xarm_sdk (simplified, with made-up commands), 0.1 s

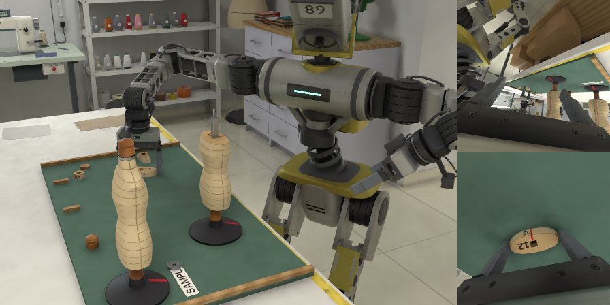R 280 -422 23, 0 0 -100, 54 -84 0, 92. L 265 222 158, 1 -74 -67, 100 1 1, 105. Base. Camera 1236 532 613, -77 -52 -38, -56 83 0
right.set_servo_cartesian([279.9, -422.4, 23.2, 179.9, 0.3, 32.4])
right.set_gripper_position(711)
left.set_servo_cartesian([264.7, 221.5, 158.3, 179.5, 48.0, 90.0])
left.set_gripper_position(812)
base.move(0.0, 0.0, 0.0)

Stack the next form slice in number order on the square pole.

right.set_servo_cartesian([280.2, -420.3, 26.8, 179.9, 0.3, 32.9])
right.set_gripper_position(638)
